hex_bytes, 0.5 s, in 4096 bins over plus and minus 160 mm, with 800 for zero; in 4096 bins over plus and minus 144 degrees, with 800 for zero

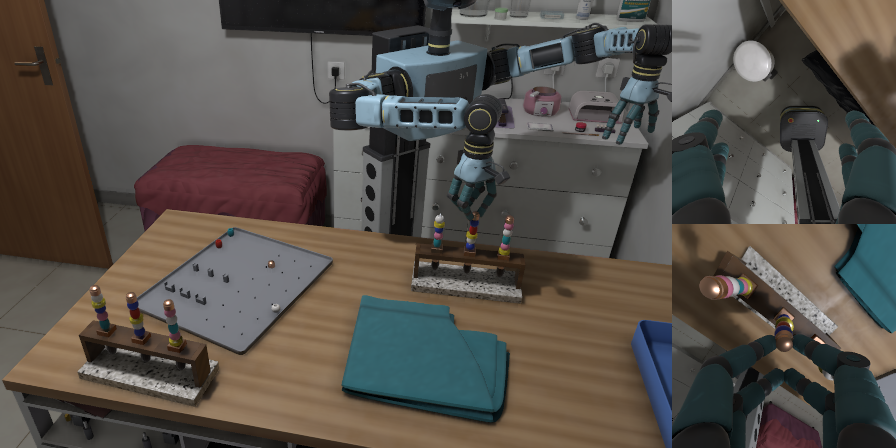R 294 610 1065, 0 100 0, -87 0 -49, 12, tips 18 -13 130, 19 14 131, -19 6 128, -19 -7 128. L 727 518 1293, 0 100 0, -84 0 -55, 112, tips 19 66 131, 19 -66 131, -19 -66 131, -19 66 131. Base. Camera 1657, 0 52 86, 100 0 0

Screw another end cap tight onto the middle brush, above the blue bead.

87072E8047FE800B5BFFF800800800800800800800800800800800800800800800800800800000800800800800800800800800800800800800800800800
